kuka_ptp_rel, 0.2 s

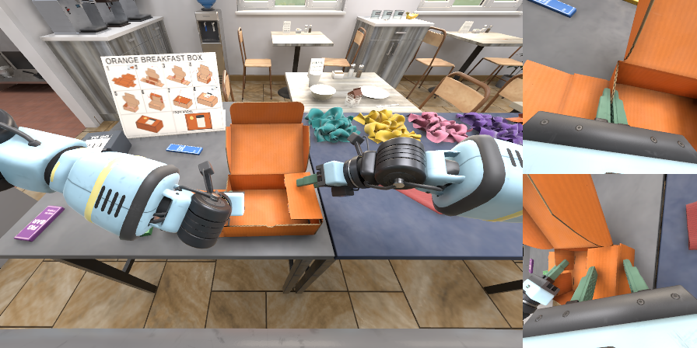R joints 113 56 -90 122 -108 46 -119, 511 -128 84, 39 55 -74, 28 -83 -47, 48. L joints 128 26 -118 128 34 -83 116, 501 96 42, 72 0 -69, 1 -100 0, 2. Torso joints 356. Base. Head 0 48. Camera 210 0 455, 67 0 -74, 0 -100 0

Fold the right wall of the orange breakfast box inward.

R: PTP_REL {A1 3.48, A2 -4.82, A3 -2.75, A4 1.70, A5 -7.44, A6 10.07, A7 10.89}
R: GRIP(44.2)
L: PTP_REL {A1 0.15, A2 0.10, A3 0.07, A4 0.09, A5 0.09, A6 0.01, A7 -0.07}
L: GRIP(0.0)
SET_torso({t1 -1.0})
